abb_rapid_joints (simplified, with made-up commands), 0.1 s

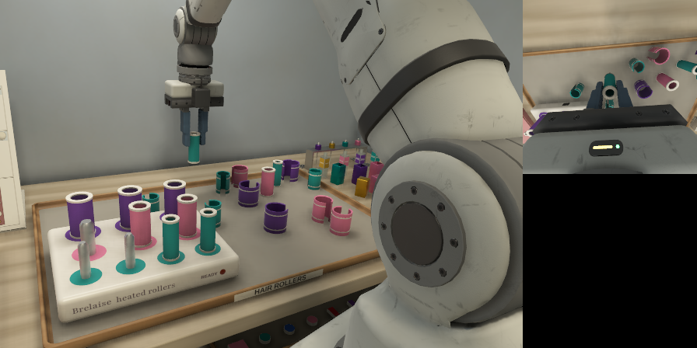R joints 15 43 80 0 57 -4, 675 -162 141, 1 0 -100, -19 -98 0, 24. Torso joints 512. Camera -19 276 376, 69 -63 -35, -66 -75 7
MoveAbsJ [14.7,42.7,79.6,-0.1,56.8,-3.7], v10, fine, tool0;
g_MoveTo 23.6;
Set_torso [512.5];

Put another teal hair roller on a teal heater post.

MoveAbsJ [12.2,36.2,89.0,0.0,54.3,-1.1], v400, fine, tool0;
g_MoveTo 17.6;
